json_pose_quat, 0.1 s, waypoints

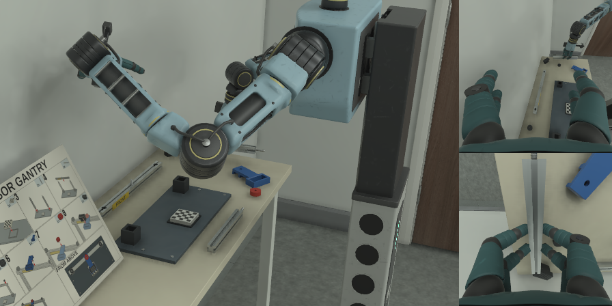R 397 -275 55, 13 5 -99, -4 100 5, 13, tips 19 -15 128, 19 14 129, -19 15 129, -19 -14 129. L 508 229 404, 25 -85 -46, -97 -22 -11, 112, tips 19 66 131, 19 -66 131, -19 -66 131, -19 66 131. Base. Camera -283 1666 924, 30 -87 -40, -94 -34 4
{"right": {"position": [0.397, -0.275, 0.055], "rotation": [0.067, -0.019, 0.997, 0.024], "gripper": 0.013, "thumb": [0.019, -0.015, 0.128], "index": [0.019, 0.014, 0.129], "middle": [-0.019, 0.015, 0.129], "ring": [-0.019, -0.014, 0.129]}, "left": {"position": [0.508, 0.229, 0.404], "rotation": [0.285, 0.649, -0.554, 0.436], "gripper": 0.112, "thumb": [0.019, 0.066, 0.131], "index": [0.019, -0.066, 0.131], "middle": [-0.019, -0.066, 0.131], "ring": [-0.019, 0.066, 0.131]}, "base": [0.000, 0.000, 0.000]}

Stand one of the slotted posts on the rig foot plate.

{"right": {"position": [0.398, -0.217, 0.138], "rotation": [-0.118, 0.182, 0.953, 0.212], "gripper": 0.000, "thumb": [0.019, 0.013, 0.112], "index": [0.019, -0.026, 0.099], "middle": [-0.019, -0.025, 0.099], "ring": [-0.019, 0.025, 0.100]}, "left": {"position": [0.509, 0.229, 0.404]}}
